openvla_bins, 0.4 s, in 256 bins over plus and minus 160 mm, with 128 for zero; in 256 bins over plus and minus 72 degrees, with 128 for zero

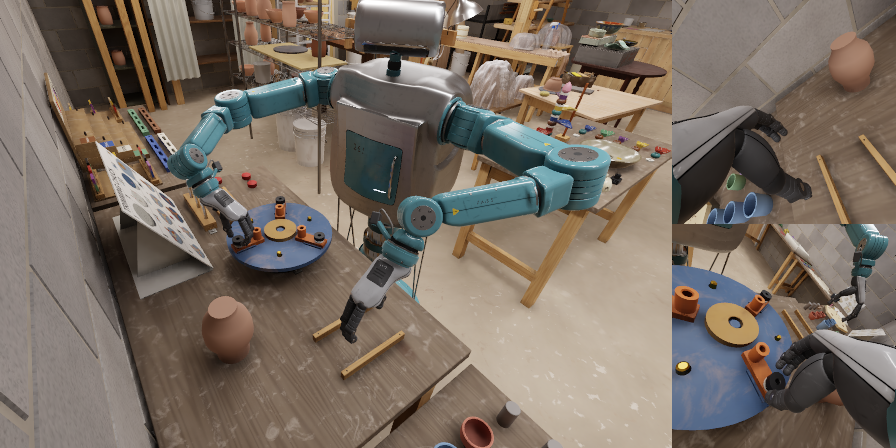R -259 32 896, -3 79 61, 87 32 -37, 35, tips 15 22 125, 23 72 126, 6 72 125. L 55 179 647, -4 79 62, 65 -45 61, 78, tips 15 0 124, 24 -93 125, 6 -93 125. Base. Camera 706, 3 -79 -61

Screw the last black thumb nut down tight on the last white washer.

129 131 129 128 128 128 77 128 132 128 128 124 128 128 126 128 128 128 128 128 128 128 208 128 128 128 128 128 128 128 128 128 128 128 128
